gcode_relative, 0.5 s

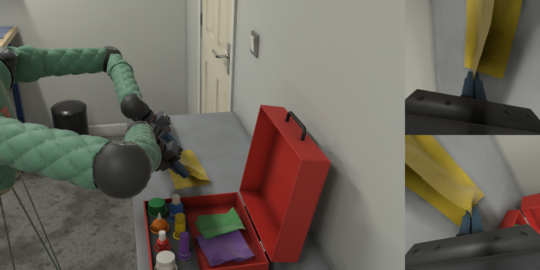R 694 -95 47, 66 3 -75, 69 -41 60, 2. L 681 132 47, 66 2 -75, -75 5 -66, 2. Base. Camera 532 -1376 831, 15 88 -45, 99 -17 1

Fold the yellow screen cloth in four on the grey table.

T1 G91 G1 X-11.5 Y-11.2 Z-16.9 A-4.0 B-6.7 C7.3 S0.4
T2 G91 G1 X-21.8 Y-12.6 Z-16.8 A-1.6 B-6.8 C4.4 S0.0
